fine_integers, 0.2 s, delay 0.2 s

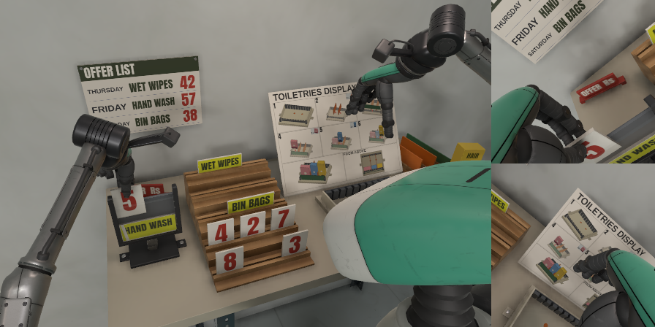R 478 -169 296, 0 0 -100, 100 0 0, 96, tips 15 -12 123, 21 106 124, 4 106 125, -13 107 122, -28 104 102. L 594 325 175, 10 3 -99, -99 7 -10, 0, tips 15 -38 124, 24 -52 126, 5 -52 125, -10 -43 56, -22 -42 51. Base. Camera -27 321 598, 78 -33 -53, -38 -92 1
47789,-16919,29589,-22211,-22209,2,9600,1495,-1203,12307,2111,10564,12424,395,10632,12533,-1255,10667,12163,-2814,10435,10223,59442,32452,17476,-20775,22280,-707,0,1494,-3801,12425,2383,-5232,12555,548,-5218,12463,-1042,-4320,5553,-2192,-4178,5068,0,0,0

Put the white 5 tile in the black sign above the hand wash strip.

47791,-16912,29592,-22213,-22216,-6,9600,1492,-1200,12307,2112,10562,12425,393,10631,12533,-1256,10666,12164,-2815,10434,10224,59403,32494,16340,-20778,22279,-705,0,1608,-5006,12026,2209,-4554,12285,521,-4549,12100,-1066,-4354,5530,-2148,-4173,5066,0,1,0
